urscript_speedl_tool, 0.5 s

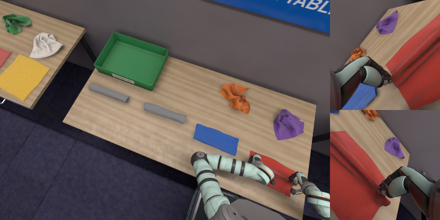R 692 1073 -15, -4 99 -11, 37 11 92, 0, tips 14 33 105, 17 44 106, 5 39 106. L 488 1075 75, -4 99 -10, -38 -11 -92, 0, tips 12 -34 105, 16 -44 106, 4 -37 103. Base. Camera 1122, 0 94 34, 100 0 0

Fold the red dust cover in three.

speedl(in_tool([-0.001, -0.047, -0.038, 0.17, -0.01, 0.01]), a=5) # right
rq_move(255) # right
set_thumb([0.000, 0.000, 0.000]) # right
set_index([0.000, 0.000, 0.000]) # right
set_middle([0.000, 0.000, 0.000]) # right
speedl(in_tool([0.001, 0.049, -0.041, -0.17, 0.00, 0.00]), a=5) # left
rq_move(255) # left
set_thumb([0.000, 0.000, 0.000]) # left
set_index([0.000, 0.000, 0.000]) # left
set_middle([0.000, 0.000, 0.000]) # left
set_base([0.000, 0.000, 0.000])
